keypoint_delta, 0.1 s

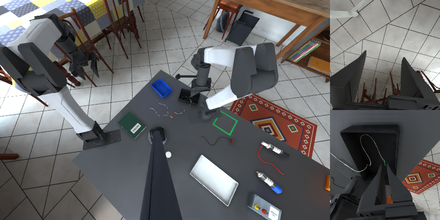R 166 595 356, 10 96 -28, 16 26 95, 9. L -422 504 414, 5 100 -2, -98 5 -19, 75. Camera 621, 0 92 39, 100 0 0

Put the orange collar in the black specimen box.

R499476498501503504493504523 L500500500
